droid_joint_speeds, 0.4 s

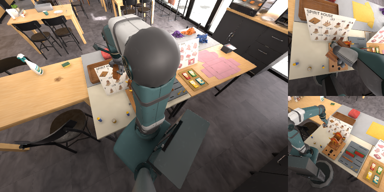R joints 24 -5 118 68 46, 381 -102 414, -22 56 -80, 28 -74 -61, 0, tips 75 85 71, 22 59 89, 5 59 93. Torso joints 726. Base. Head -51 58. Camera -17 119 864, 34 -41 -85, -77 -63 0

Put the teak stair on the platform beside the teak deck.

[0.62, -0.32, 0.28, 0.04, -0.93, 1.00, 0.000, 0.000, 0.000, 0.000, 0.000, 0.000, 0.000, 0.000, 0.000, 0.000, 0.000, 0.000, 0.000, 0.00, 0.00]
